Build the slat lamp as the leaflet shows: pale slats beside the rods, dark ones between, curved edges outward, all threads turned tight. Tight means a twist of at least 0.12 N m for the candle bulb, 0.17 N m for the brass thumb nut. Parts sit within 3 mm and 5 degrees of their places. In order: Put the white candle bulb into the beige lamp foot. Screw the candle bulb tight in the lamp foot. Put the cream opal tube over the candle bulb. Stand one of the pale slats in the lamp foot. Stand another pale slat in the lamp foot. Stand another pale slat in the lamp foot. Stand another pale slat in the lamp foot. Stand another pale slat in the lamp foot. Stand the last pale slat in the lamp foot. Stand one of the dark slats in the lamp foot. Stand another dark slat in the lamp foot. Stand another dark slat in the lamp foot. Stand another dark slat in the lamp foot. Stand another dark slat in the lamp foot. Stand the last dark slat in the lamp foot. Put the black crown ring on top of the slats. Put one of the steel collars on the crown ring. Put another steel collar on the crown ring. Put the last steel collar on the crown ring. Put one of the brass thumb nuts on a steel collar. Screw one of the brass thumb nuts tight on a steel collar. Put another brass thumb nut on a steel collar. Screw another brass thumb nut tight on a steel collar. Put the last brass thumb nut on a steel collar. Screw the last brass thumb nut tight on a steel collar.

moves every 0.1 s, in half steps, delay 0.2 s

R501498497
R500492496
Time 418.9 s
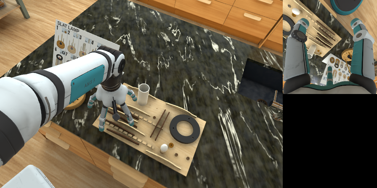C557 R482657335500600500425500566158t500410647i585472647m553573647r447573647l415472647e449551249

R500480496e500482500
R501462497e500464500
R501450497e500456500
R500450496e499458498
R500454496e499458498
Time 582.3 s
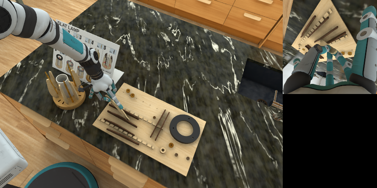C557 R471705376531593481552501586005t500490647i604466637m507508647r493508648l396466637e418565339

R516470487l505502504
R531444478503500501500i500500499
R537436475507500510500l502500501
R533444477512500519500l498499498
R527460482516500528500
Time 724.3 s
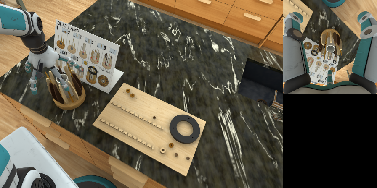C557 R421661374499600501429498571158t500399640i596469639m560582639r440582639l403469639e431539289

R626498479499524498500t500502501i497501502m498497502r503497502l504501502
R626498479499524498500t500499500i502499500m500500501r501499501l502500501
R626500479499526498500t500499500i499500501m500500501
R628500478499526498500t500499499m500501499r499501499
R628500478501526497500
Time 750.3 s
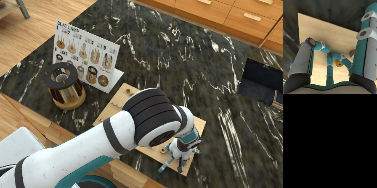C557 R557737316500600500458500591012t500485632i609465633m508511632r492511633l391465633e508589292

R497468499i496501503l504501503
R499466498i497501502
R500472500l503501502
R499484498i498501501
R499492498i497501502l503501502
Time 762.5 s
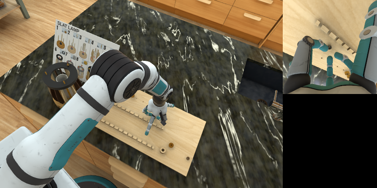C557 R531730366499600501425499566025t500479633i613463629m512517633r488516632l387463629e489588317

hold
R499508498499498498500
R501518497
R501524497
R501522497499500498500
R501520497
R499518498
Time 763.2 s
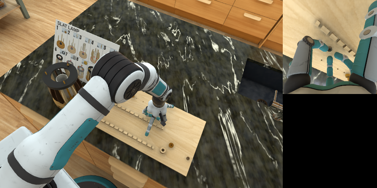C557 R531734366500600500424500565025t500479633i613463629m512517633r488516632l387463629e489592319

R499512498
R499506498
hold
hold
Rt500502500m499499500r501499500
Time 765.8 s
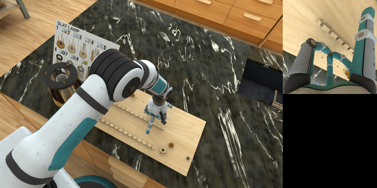C557 R532729366500600500424500565012t500487632i605466636m508512632r491512633l398467638e488587318

hold
R482468500r502498498l499500499
R464434505l497499498
R451408509
R444400508500498500500t500501499l500500499
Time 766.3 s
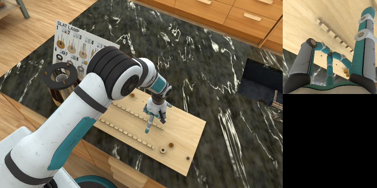C557 R528722367501600500424500565012t500487632i605466636m508512632r491512633l398467638e485581317

R440396510500492500500l499499499
R437400512499486503500
R424412514499482503500t500502499m499498499l502501501
R410426516499480503500l502501501
R397446518498478501500
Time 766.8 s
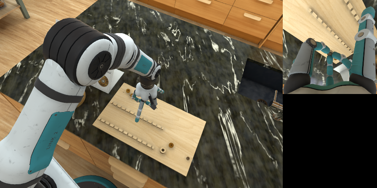C557 R513699370501600500420500560012t500486632i605466636m508512632r491512632l395466636e473565312

R389464520500476500500r501498499l502501501
R387476521501474502500
R387478521499474503500
R386478522499472503500
R386480522501472502500
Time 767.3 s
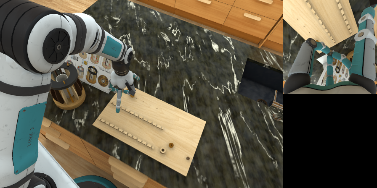C557 R481687377501600500408501539012t500487632i605466636m509511632r491512632l400468639e454553309

R386480522501472502500
R385480520501472502500
R385478520501472502500
R385478520499472503500
R386480522499472503500
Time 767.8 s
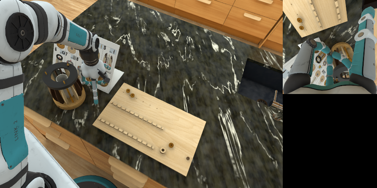C557 R450682384500600500401500513012t500487632i605466636m509511632r491512632l400468639e440550309

R386480522501474502500
R387480521501476502500
R387480521501478502500
R391482519501480502500
R399482517501484502500
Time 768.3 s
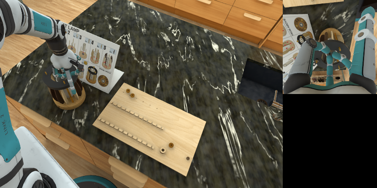C557 R419677391500600500401500489012t500487632i605466636m509511632r491512632l400468639e428551310

R411488515501488502500
R426494513499490503500
R442502509
R456506506501498502500
R477504503
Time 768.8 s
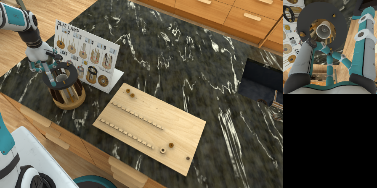C557 R397675395499600499402499479012t500487632i605466636m509511632r491512632l400468639e420554313

R495500498
hold
hold
hold
hold
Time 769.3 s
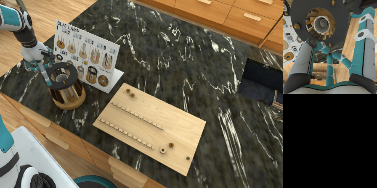C557 R393676396499600500402499478012t500487632i605466636m509511632r491512632l400468639e417556314

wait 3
R501506497
R499516498m498499499r502498498
R499520498
R501520497
R501516497
R500512496
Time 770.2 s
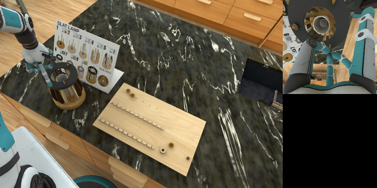C557 R393679396499600500402499478012t500487632i605466636m508512632r492512632l400468639e417558316

R500508496
R500508496
R501508497
R501506497
R501504497
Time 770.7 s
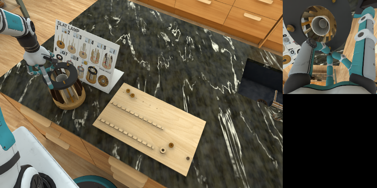C557 R393683396499600500402499478012t500487632i605466636m508512632r492512632l400468639e416559317

hold
hold
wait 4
R501506497
R501512497
R501514497
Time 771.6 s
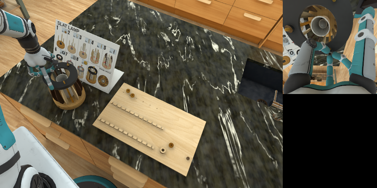C557 R393684396499600500402499478012t500487632i605466636m508512632r492512632l400468639e416560318

R500510496
hold
R500500496t500501499m499499499r501499499
hold
Rt500499500m500501500r500501500
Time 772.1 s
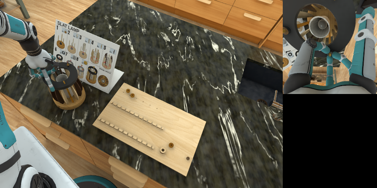C557 R393687396499600500402499478012t500487632i605466636m508512632r492512632l400468639e416561319

R501498497
Rt500499500m501501500r499501500
Rt500499500m501501500r499501500
Rt500497500m502503500r498503500
Rt500495500i503499498m503504500r497504500l496499497
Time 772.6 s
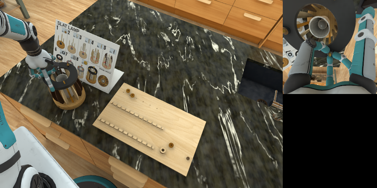C557 R393687396499600500402499478015t500485633i605466636m509513632r491513632l400468639e416561319

Ri505498496r498503500l492497494
Rt500497500l491497494
R503494496l493497495
R513468491500502500500i504498496l495498495
R529444483500504500500l497499497
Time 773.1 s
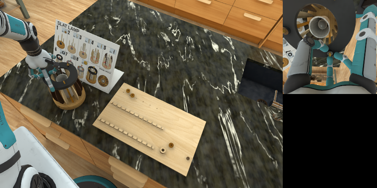C557 R393687396499600500402499478024t500480633i608465634m512516632r488516632l393465634e416561319

R564452468500510500500i503499497l497499497
R597476452500516500500
R612490446500518500500
R614496445499520498500l496499497
R612498446499524498500
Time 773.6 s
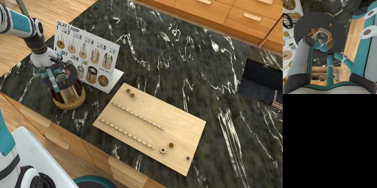C557 R406679390498600500401498485025t500480633i612463630m512517632r488516632l390464632e423553311

R611498444499524498500l498500498
R611498444499526498500
R611498444500528500500
R612498446500528500500
R612498446499528498500
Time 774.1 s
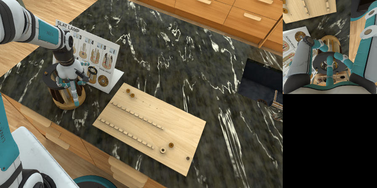C557 R439679374498600500400498510025t500480633i613463629m512517632r488516632l387464629e437544300

R611498444499530498500
R611498444499532498500
R611498444499532498500
R612498446499532498500
R614500445499532498500
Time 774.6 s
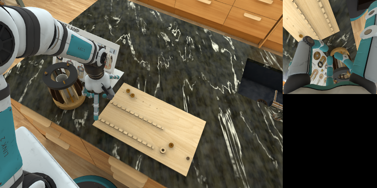C557 R466679361498600501406498534025t500480633i613463629m512517632r488516632l387464629e446542294

R612504446499532498500
R610514447499532498500
R608526448499532498500
R605542450499532498500
R599556452499532498500
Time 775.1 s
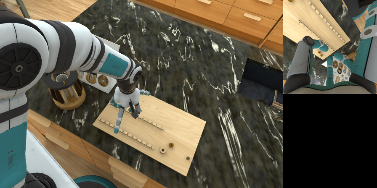C557 R499681346498600501422498563025t500480633i613463629m512517632r488516632l387464629e460544290

R597562453499530498500
R595566452501530497500
R593566453501530497500
R594566455499528498500
R594566455499526498500
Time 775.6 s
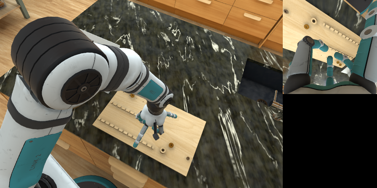C557 R523695334499600501441498581025t500480633i613463629m512517632r488516632l387464629e476552292

R594568455499526498500
R594566455501524497500
R594566455501522497500
R592566456499520498500
R588564458499518498500
